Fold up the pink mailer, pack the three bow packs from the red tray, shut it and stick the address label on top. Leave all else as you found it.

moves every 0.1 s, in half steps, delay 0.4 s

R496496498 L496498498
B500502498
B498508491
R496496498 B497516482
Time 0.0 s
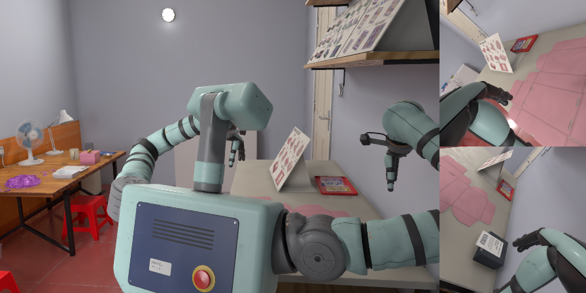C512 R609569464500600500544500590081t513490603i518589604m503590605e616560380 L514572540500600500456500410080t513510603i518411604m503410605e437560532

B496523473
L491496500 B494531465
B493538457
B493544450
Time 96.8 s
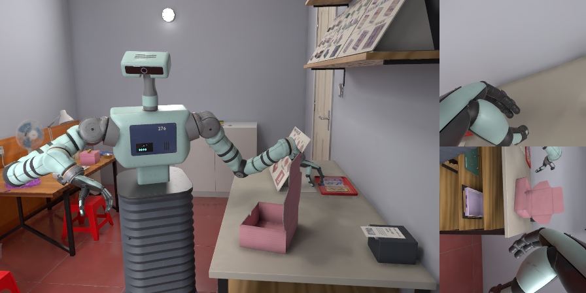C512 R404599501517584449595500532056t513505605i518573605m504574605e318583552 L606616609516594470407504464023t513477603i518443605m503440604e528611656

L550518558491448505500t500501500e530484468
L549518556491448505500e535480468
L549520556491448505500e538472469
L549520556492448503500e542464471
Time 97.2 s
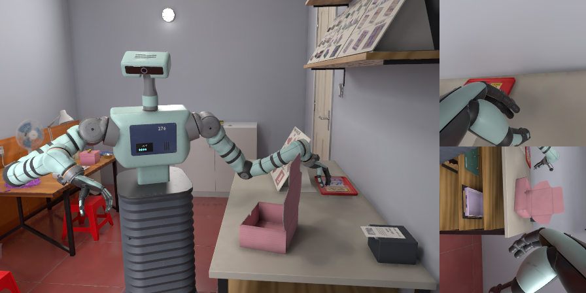C512 R404599501517584449595500532056t513505605i518573605m504574605e318583552 L618620621520594474424498435027t512480605i518441605m503440605e532610651

L547518555492448503500e547452473
L544516553491452505500e548444476
L526508534495470502500e533462486
hold
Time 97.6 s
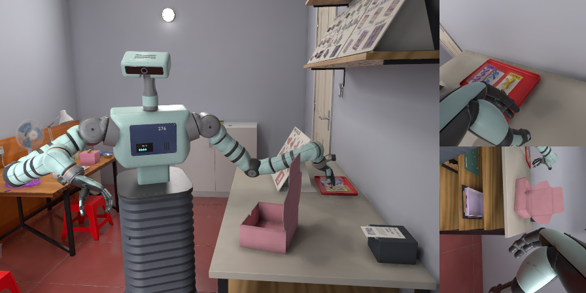C512 R404599501517584449595500532056t513505605i518573605m504574605e318583552 L629626633525594475456489411028t512481605i518441605m503440605e540605644

hold
hold
hold
hold
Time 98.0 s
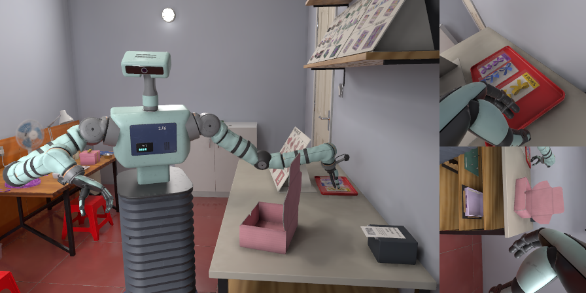C512 R404599501517584449595500532056t513505605i518573605m504574605e318583552 L639630643529593479486482403028t512481605i518441605m503440605e549595640

L494516499514500504500t500494500i500505500m500505500
L491534496523500508500
L495534497515500505500t500498500i500501500m500501500
L497524501506500501500t501492498i500504499m500502499
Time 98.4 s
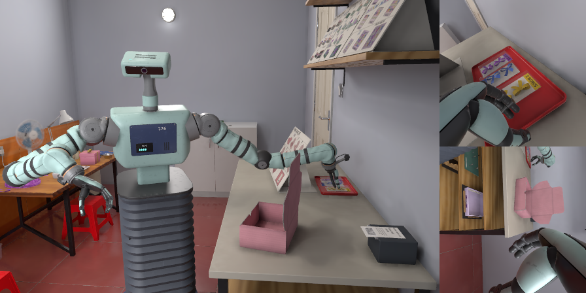C512 R404599501517584449595500532056t513505605i518573605m504574605e318583552 L639630643530593479487482402028t512481605i518441605m503440605e549595640

L497512503t500499500i500501500m500502500
hold
hold
Lt500501500
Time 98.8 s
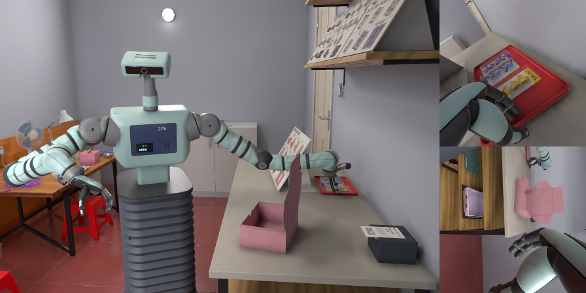C512 R404599501517584449595500532056t513505605i518573605m504574605e318583552 L638637642526596490487493401020t512476605i518444605m503444605e549595637

Lt500497500i500503500m500502501
L498500499502500501500t500494500i500505500m500504501
L498500499504500500500i500505500m500505500
L498500499505500498500t500494500i500506500m500505500
L500500500505500498500t500494500i500506500m500505500
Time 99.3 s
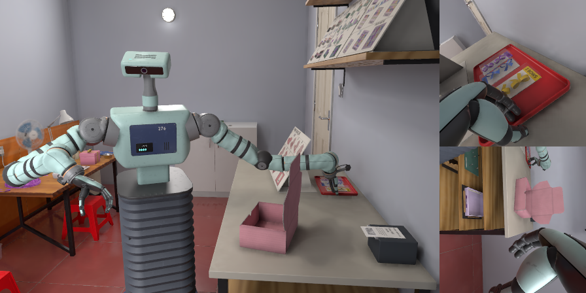C512 R404599501517584449595500532056t513505605i518573605m504574605e318583552 L638638643527596491487494401017t513475605i518445605m503446605e549596637

L499500502504500500500t500494500i500506500m500499500
L498498499t500497499m500499500
L499498493t501493497i500504498m500501499
L497498488t501488495i499508496m500505499
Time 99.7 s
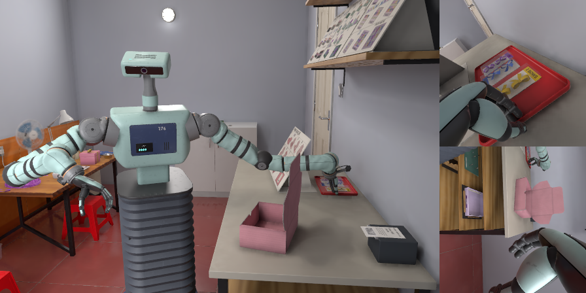C512 R404599501517584449595500532056t513505605i518573605m504574605e318583552 L637638643527596494487498401004t513469605i518452606m504452605e549596637

L496498485t501487494i499509495m500505498
L498498486t501490496i499507497m500503499
hold
hold
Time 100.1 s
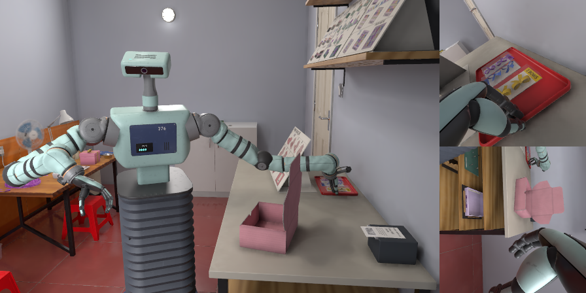C512 R404599501517584449595500532056t513505605i518573605m504574605e318583552 L638638642527596496487499401000t513466605i518454606m504452605e549596636

hold
L496498480
L495498458
L493498444t501489496i500508497m500503499
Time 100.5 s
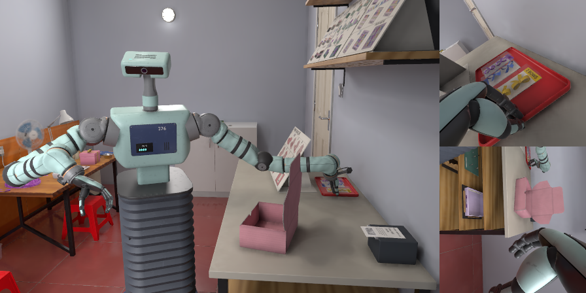C512 R404599501517584449595500532056t513505605i518573605m504574605e318583552 L637638639527596496487499401000t513465604i517454605m503454604e549596634

L491496434t501487495i500509496
L490496430t502486494i499510496m500504499
L491498432t501490496i499507497m500502499
L491498432
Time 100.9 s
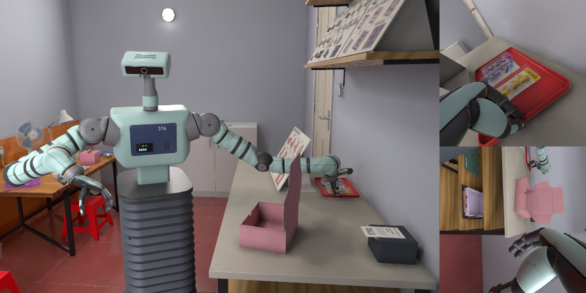C512 R404599501517584449595500532056t513505605i518573605m504574605e318583552 L637638633527596496487499401000t513465604i517454605m503454604e549596629

L490498431
L490496431
L491496434
L492498446
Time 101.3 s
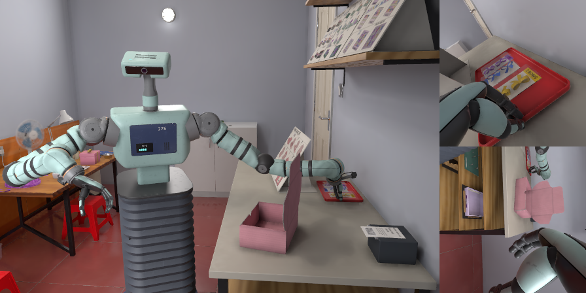C512 R404599501517584449595500532056t513505605i518573605m504574605e318583552 L635638620527596496487499401000t513465604i517455605m503454604e549596622

L493496464
L495496482
hold
hold
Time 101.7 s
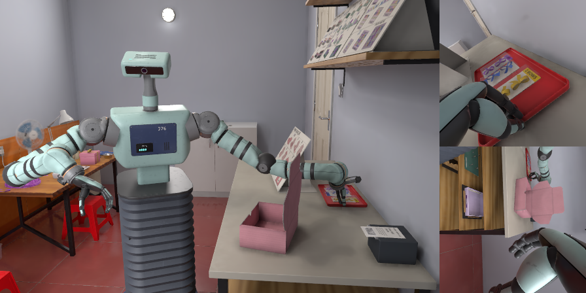C512 R404599501517584449595500532056t513505605i518573605m504574605e318583552 L633638603527596496487499401000t513465604i517454605m503454604e549591609

hold
hold
hold
hold
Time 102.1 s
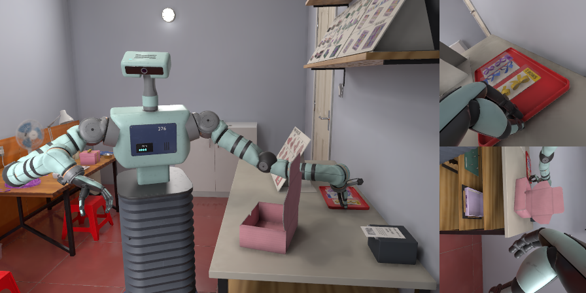C512 R404599501517584449595500532056t513505605i518573605m504574605e318583552 L633638599527596496487499401000t513466604i517454605m503454604e549590607

hold
Lt500495499i500504499m500501500
L497496503t500499500i500501500m500501500
Lt500501500i500499500m500499500
Lt500501500i500498500m500498500
Lt500502500i500497500m500497500
Lt500502500i500497500m500496500
Lt500510500i500492500m500489501
Lt500515500i500487500m500485501
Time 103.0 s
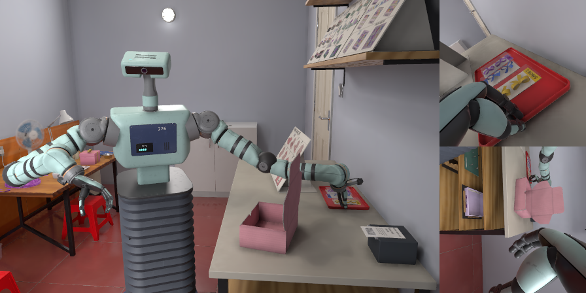C512 R404599501517584449595500532056t513505605i518573605m504574605e318583552 L632638599527596495487499401001t512467605i517453605m503453604e549590607

Lt500518500i500483500m500483501
Lt500519500i500481500m501479500
Lt500519500i500481500m501474499
Lt500519500i500482500m501470498
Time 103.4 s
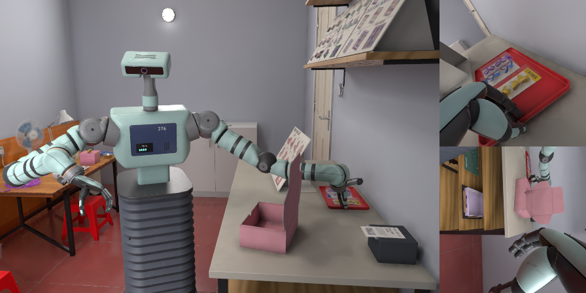C512 R404599501517584449595500532056t513505605i518573605m504574605e318583552 L632638599527596495487499401013t512473605i517448605m503447604e549590608

Lt500514499i500490500m501472495
Li500494499m500481495
Li500498500m499502501
Lm499513504
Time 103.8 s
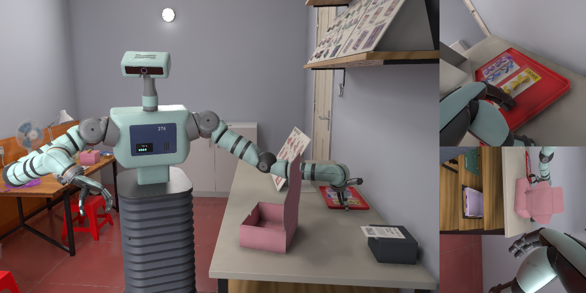C512 R404599501517584449595500532056t513505605i518573605m504574605e318583552 L632638599527596496487499401061t512496605i518424606m504421604e549590607

Lm499515504
Lm500509502
L499490502m500506502
L499478502m500504501
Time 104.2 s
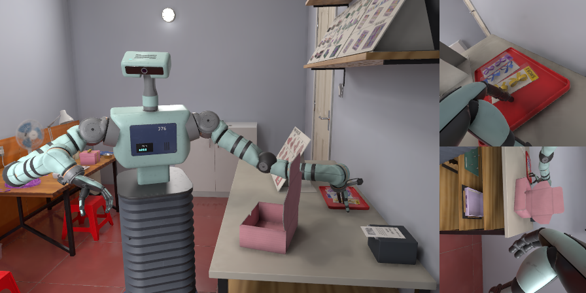C512 R404599501517584449595500532056t513505605i518573605m504574605e318583552 L632638599527596495487499401080t512506604i518415605m504403602e549590608

L498470504m500501500
L498470508e503500508
L499472513e504500511
L501476518501500498500
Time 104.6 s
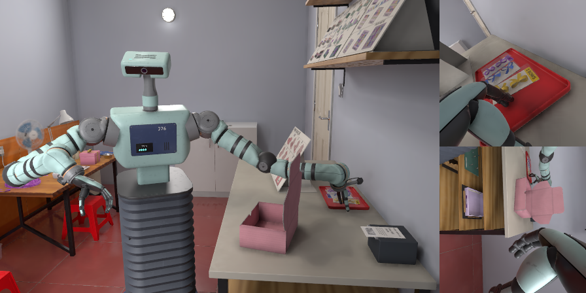C512 R404599501517584449595500532056t513505605i518573605m504574605e318583552 L633637599527596496487499401079t512507604i518415606m504415605e549590608

L503482521
L503484523503500499500
L502484525503500497500
L504486526
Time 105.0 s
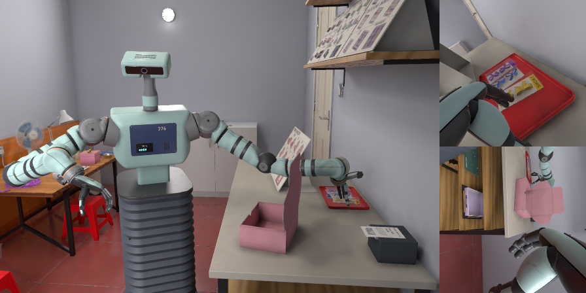C512 R404599501517584449595500532056t513505605i518573605m504574605e318583552 L633631601527596495487499401079t512507604i518415606m504415605e549591609

L504488526503500499500
L504488526503500499500
L504492526503500497500
L503494523
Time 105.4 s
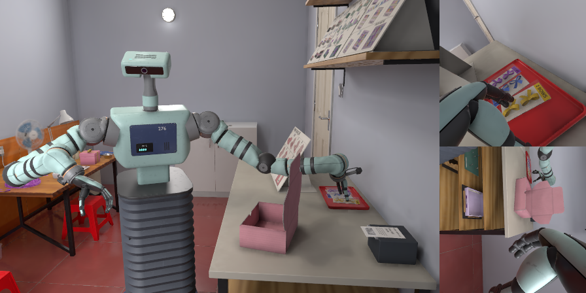C512 R404599501517584449595500532056t513505605i518573605m504574605e318583552 L634628606529596497487501401079t512507604i518415606m504415605e549592612

L503496523
L503496523503500499500
L503496523503500497500
L503498523
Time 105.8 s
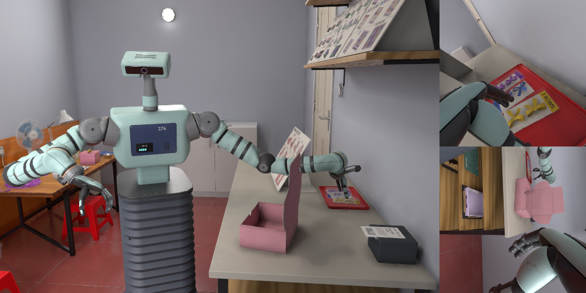C512 R404599501517584449595500532056t513505605i518573605m504574605e318583552 L635627611530595499487503401079t512507604i518415606m504415605e549593615

L502498519
L500498509501500498500
hold
hold
